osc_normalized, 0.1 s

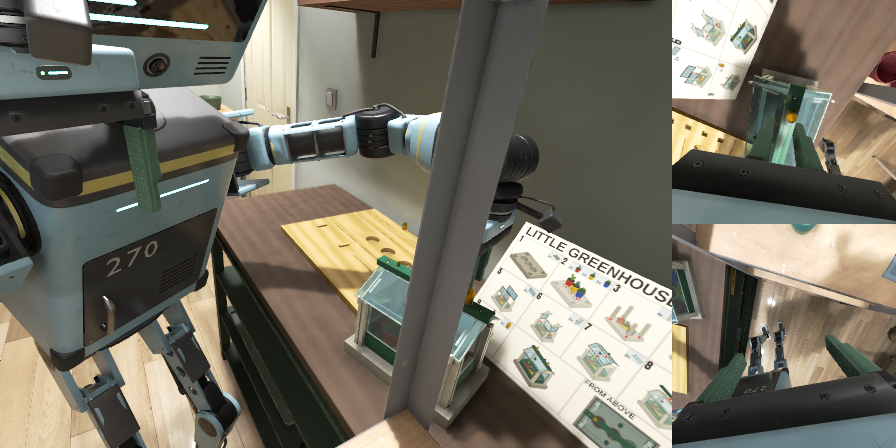R 367 -229 467, 0 0 -100, 0 -100 0, 110. L 617 231 257, 1 0 -100, -26 -97 -1, 27. Base. Camera 657 -350 600, -43 79 -44, 86 50 7

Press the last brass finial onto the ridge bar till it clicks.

[0.000, 0.000, 0.000, 0.000, 0.000, 0.000, -1.00, -0.070, 0.125, -0.012, 0.003, 0.003, -0.071, 0.48, 0.000, 0.000, 0.000]
